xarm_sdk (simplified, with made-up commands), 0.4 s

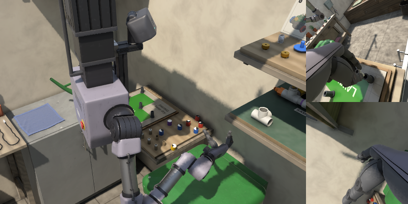R 479 -197 371, 36 91 21, 93 -32 -19, 96, tips 15 -12 123, 26 105 124, 5 106 125, -16 106 122, -40 102 103. L 238 670 128, 0 0 -100, 42 91 0, 8, tips 15 -35 124, 21 -59 125, 5 -58 125, -12 -43 55, -28 -40 51. Base. Camera -276 -1206 1385, 33 76 -57, 92 -40 0
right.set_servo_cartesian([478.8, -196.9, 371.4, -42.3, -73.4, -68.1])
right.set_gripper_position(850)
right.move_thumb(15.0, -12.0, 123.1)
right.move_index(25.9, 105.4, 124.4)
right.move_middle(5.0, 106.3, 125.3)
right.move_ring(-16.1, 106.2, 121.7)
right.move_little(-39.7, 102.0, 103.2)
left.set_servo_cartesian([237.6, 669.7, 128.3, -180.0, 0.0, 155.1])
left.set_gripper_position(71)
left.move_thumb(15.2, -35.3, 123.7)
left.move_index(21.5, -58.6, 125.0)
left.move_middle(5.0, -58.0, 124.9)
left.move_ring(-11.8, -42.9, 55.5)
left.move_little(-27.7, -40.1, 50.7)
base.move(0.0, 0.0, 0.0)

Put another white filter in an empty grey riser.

right.set_servo_cartesian([478.9, -197.1, 371.5, -42.3, -73.5, -68.1])
left.set_servo_cartesian([238.7, 669.9, 105.0, -180.1, -0.1, 155.1])
left.set_gripper_position(0)
left.move_thumb(16.1, -45.0, 120.7)
left.move_index(21.5, -54.4, 123.4)
left.move_middle(5.0, -53.1, 122.9)
left.move_ring(-11.6, -42.5, 55.7)
left.move_little(-27.4, -39.4, 51.2)
